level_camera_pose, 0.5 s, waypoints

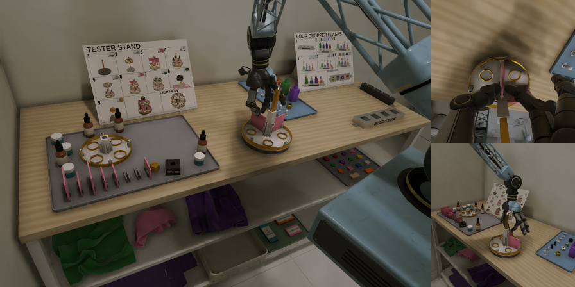R 235 571 1010, 19 98 -6, 74 -10 66, 5, tips 0 -16 175, 30 104 171, 0 13 177, -30 105 171. Camera 684, 6 60 80, 99 -10 0
R559643503519598494574490566005t500500500i500500500m500500500r500500500

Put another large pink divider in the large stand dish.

R538630488519598502546490588008t500499500i500520486m500502501r500518486
